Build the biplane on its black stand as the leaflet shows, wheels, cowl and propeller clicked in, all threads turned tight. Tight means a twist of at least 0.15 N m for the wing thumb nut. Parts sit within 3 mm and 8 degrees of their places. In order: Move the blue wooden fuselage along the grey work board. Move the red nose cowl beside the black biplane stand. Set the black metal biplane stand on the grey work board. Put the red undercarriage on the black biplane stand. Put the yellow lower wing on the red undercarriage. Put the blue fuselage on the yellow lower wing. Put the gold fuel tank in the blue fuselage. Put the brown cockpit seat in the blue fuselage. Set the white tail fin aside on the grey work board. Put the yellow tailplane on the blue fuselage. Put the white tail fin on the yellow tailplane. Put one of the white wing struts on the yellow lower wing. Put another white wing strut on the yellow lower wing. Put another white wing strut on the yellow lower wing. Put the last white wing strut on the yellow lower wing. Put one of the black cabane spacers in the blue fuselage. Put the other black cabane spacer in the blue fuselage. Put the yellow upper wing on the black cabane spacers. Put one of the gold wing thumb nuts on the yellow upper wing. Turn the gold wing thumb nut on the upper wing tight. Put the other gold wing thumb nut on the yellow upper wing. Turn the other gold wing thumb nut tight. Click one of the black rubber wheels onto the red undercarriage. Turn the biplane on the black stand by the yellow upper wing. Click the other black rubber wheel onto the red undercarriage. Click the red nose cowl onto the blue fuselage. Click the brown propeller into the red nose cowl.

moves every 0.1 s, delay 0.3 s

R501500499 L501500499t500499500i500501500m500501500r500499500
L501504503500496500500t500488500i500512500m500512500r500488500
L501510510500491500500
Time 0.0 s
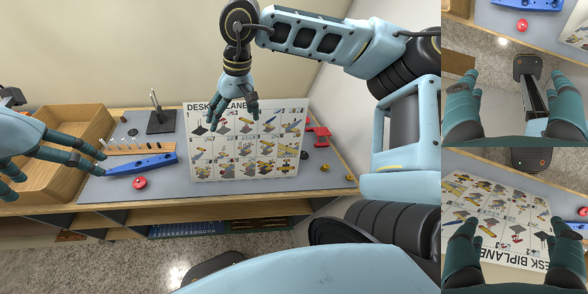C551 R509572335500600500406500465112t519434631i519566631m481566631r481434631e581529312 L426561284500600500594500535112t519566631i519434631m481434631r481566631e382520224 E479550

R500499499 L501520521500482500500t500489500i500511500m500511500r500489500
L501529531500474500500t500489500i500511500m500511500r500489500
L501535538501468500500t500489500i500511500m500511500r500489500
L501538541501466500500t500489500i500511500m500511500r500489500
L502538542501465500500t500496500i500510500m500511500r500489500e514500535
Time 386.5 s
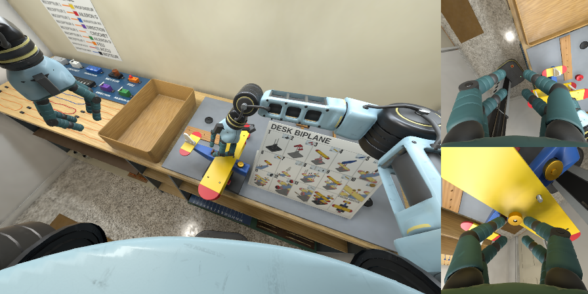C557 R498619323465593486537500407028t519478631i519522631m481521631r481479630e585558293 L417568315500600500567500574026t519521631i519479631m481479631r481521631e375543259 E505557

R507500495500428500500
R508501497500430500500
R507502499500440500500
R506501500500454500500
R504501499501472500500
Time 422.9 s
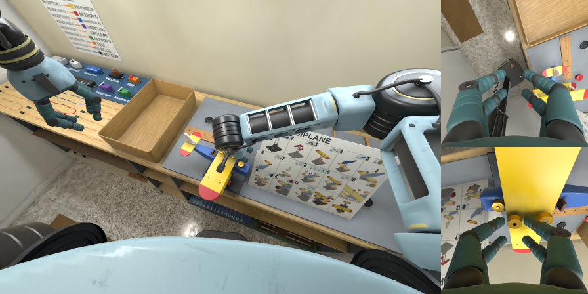C557 R514620321512592537405500532028t519478631i519522631m481522631r481478631e580544295 L417568315500600500567500574026t519521631i519479631m481479631r481521631e375543259 E505557

hold
hold
Ri500501501
Rt500504500i500496500m500495500r500505500
R501499499
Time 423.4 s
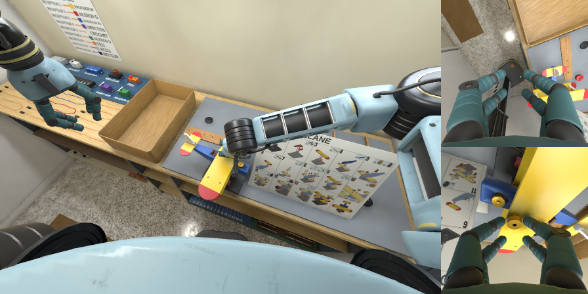C557 R513620322503592539400500509027t519478631i519521631m481522631r481478631e583543294 L417568315500600500567500574026t519521631i519479631m481479631r481521631e375543259 E505557

R501499500500501500500t500504500i500495500m500495500r500505500
Rt500504500i500495500m500495500r500505500
R501499499500501500500t500502500i500501500
R501499499500501500500t500504498i500492497m500493497r500507497
R502500499500504500500t500509496i500483493m500486493r500514493
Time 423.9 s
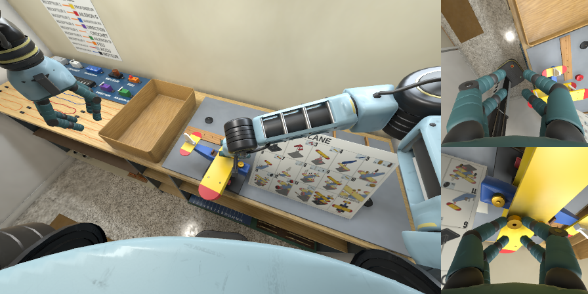C557 R513620322504592539400500510020t519482631i519518631m481516631r481484631e583543294 L417568315500600500567500574026t519521631i519479631m481479631r481521631e375543259 E505557

R502500499500509500500t500513494i500477489m500481490r500519490
R503499498500520500500i500478490m500485493r500515493
R504499498500533500500t500513495i500478490
R504499497500548500500
R505499496500560500500
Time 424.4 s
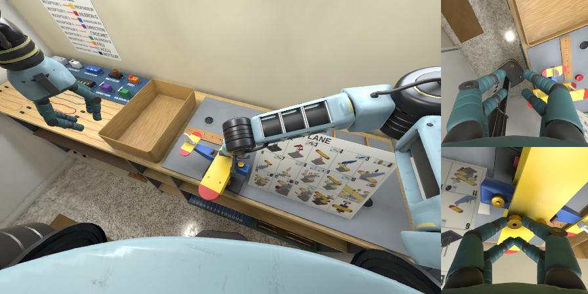C557 R513620322506592538401500517017t519484630i519517630m481506627r481494627e582543295 L417568315500600500567500574026t519521631i519479631m481479631r481521631e375543259 E505557

R505499495500567499500
R504499494500570499500
R503499493500571499500
R502499493501572500500
R501499493501572500500e490512501
